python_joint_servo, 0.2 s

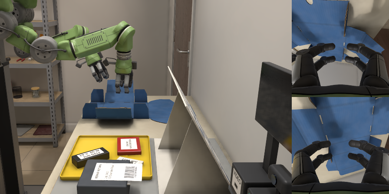R joints -10 -3 49 62 61 -134 -19, 511 -70 118, 0 20 -98, 13 97 20, 40, tips 18 -29 131, 18 27 130, -18 27 130, -18 -29 131. L joints -14 -37 31 118 32 -100 -45, 402 110 116, 45 -14 -88, 3 99 -15, 25, tips 19 22 131, 18 -20 130, -18 -20 130, -18 20 130. Torso joints 779. Base. Camera 574 -1304 456, 2 96 -29, 100 -2 1
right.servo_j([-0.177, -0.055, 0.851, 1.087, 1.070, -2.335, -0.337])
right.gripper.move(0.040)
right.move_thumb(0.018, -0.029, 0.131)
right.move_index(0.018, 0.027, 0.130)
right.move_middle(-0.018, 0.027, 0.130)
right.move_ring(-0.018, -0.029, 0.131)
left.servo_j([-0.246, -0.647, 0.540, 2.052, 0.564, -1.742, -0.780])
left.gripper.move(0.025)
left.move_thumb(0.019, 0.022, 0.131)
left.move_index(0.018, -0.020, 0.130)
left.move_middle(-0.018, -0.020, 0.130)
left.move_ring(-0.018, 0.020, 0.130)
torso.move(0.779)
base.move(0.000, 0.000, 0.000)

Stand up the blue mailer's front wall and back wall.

right.servo_j([-0.173, -0.039, 0.895, 0.988, 0.999, -2.272, 0.038])
right.gripper.move(0.027)
right.move_thumb(0.018, -0.023, 0.131)
right.move_index(0.018, 0.022, 0.130)
right.move_middle(-0.018, 0.022, 0.130)
right.move_ring(-0.018, -0.019, 0.131)
left.servo_j([-0.454, -0.752, 0.385, 2.140, 0.150, -1.395, -0.692])
left.gripper.move(0.016)
left.move_thumb(0.019, 0.017, 0.128)
left.move_index(0.018, -0.011, 0.126)
left.move_middle(-0.018, -0.011, 0.126)
left.move_ring(-0.018, 0.011, 0.126)
